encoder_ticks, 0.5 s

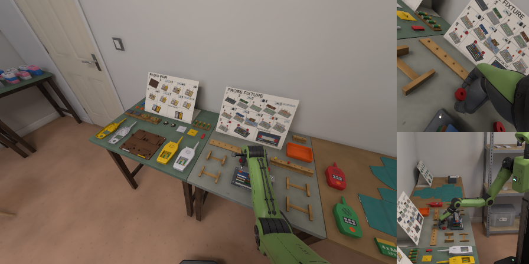R joints 25 7 76 -64 11, 629 -232 19, 1 0 -100, 98 -21 1, 26, tips 15 19 124, 15 75 125, 6 44 70, -10 40 63. Torso joints 719. Base. Camera 133 2 699, 73 2 -69, 2 -100 0
2331,2131,2912,1318,2174,26,15,19,124,15,75,125,6,44,70,-10,40,63,719,0,0,2048

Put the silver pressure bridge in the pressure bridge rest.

2347,2143,2990,1222,2188,26,15,19,124,15,75,125,6,44,74,-10,40,65,719,0,0,2048
